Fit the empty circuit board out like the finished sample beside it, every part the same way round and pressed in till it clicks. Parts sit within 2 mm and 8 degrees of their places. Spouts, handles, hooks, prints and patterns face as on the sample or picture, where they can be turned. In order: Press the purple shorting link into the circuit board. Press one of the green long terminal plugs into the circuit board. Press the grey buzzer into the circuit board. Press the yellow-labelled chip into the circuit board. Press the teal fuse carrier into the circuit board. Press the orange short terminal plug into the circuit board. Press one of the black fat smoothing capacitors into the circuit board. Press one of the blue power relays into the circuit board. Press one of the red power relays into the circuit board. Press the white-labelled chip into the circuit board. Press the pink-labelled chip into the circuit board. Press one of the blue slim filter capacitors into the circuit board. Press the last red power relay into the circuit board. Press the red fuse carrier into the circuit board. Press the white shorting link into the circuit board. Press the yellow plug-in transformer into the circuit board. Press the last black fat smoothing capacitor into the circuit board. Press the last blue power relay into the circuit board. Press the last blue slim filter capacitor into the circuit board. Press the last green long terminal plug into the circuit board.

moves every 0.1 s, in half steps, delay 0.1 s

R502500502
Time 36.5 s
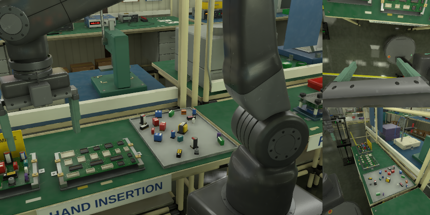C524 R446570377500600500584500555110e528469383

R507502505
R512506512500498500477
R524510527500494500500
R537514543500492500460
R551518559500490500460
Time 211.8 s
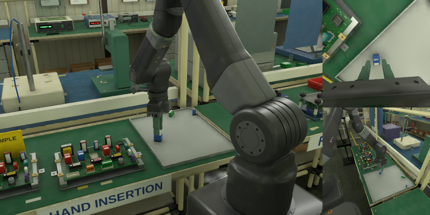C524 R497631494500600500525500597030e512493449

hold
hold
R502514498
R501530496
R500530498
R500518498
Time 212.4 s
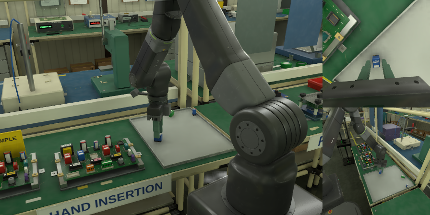C524 R496636494500600500524500597030e509496451

R502508498
hold
hold
R500498500500502500470
hold
R502500500500500500500
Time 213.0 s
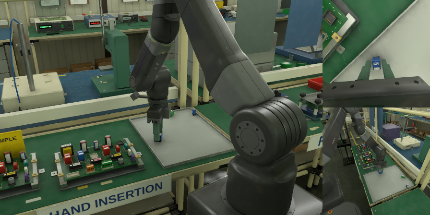C524 R496637494500600500525500597030e509497452

hold
hold
hold
R500496498
R493486493500504500500
R484472486500508500500
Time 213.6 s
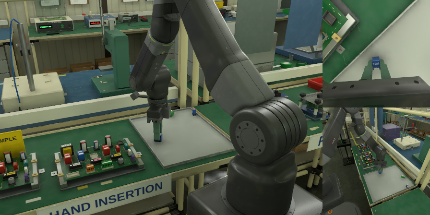C524 R496636494500600500526500597019e509496451

R468462476500516500500
R455460466500524500500
R439460456500530500500
R428462448500534500500
R424464446500538502500
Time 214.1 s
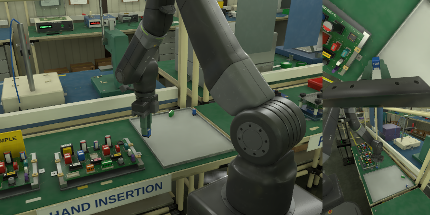C524 R482626485501600500547500588019e506490439

R423470444500538502500
R424476446498538500500
R423482444498538500500
R424490446500540500500
R425496446500540502500
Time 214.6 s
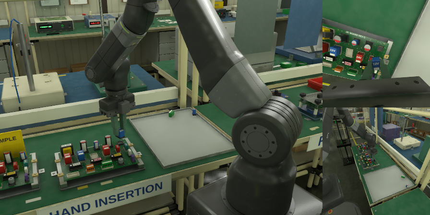C524 R461621470501600500575499566019e499489427

R432508451500536502500
R441516458500532502500
R455526466498528500500
R468532476498522500500
R484530486500512502500
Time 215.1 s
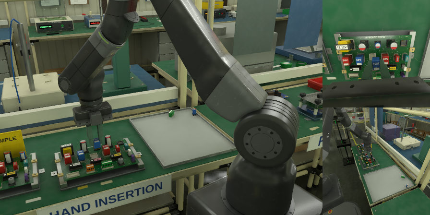C524 R446626460501600500591499542019e489495423

R495522493500506502500
R502512498
hold
hold
hold
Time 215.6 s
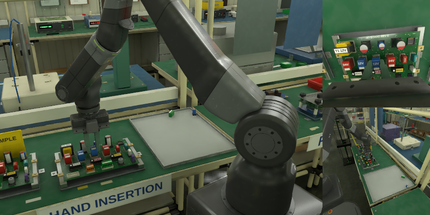C524 R445630460500600500592500539019e487497423

R502502500
R502508500
R502512500
R502514500
R502518500
R502526500
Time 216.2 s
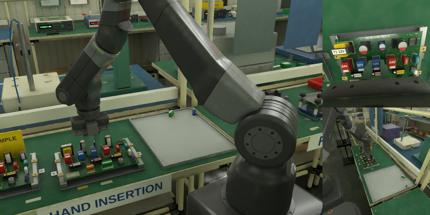C524 R445632460500600500592500540019e485498424

R502532500
R502536500
R502538500
hold
hold
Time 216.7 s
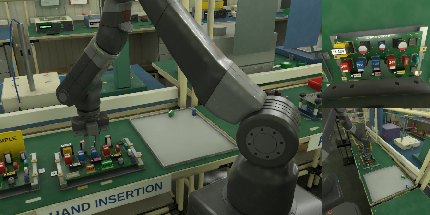C524 R445632460500600500592500540019e485499424

R502514500
R502494500
R502490500
R502488500
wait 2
R502488500500500500510
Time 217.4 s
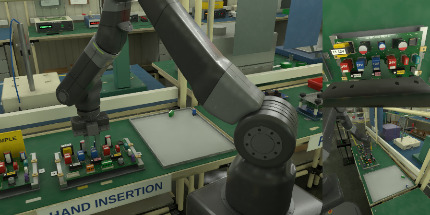C524 R445632460500600500592500540019e486498423

hold
hold
hold
hold
hold
R504498499
